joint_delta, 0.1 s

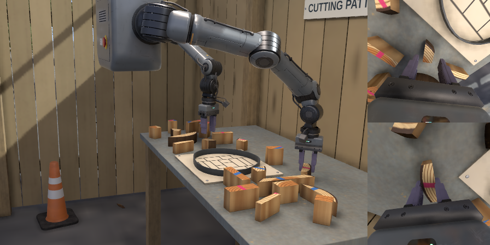R joints 80 20 -125 47 -54 17 79, 604 -286 48, 0 0 -100, -73 69 0, 32. L joints 89 35 -124 105 -57 -9 -87, 420 197 97, 0 0 -100, -90 -43 0, 50. Torso joints 567. Base. Camera -337 -1415 520, 36 91 -21, 93 -36 1

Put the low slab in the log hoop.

R507505503511495496502492
